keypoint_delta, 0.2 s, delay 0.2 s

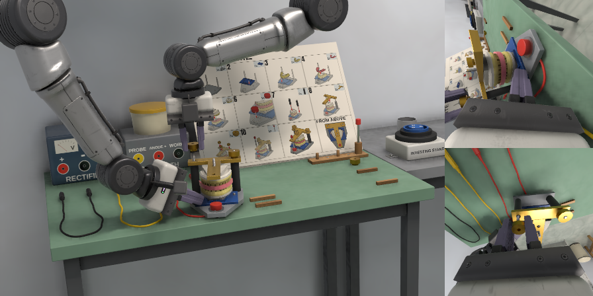R -85 362 1387, 2 100 0, 100 -2 8, 22. L -86 455 1310, 76 48 43, -41 88 -24, 0. Base. Camera 1337, -2 26 96, 100 6 0

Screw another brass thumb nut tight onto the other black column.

R499504502512500500492500499 L501503501499502500499502500 B500500500
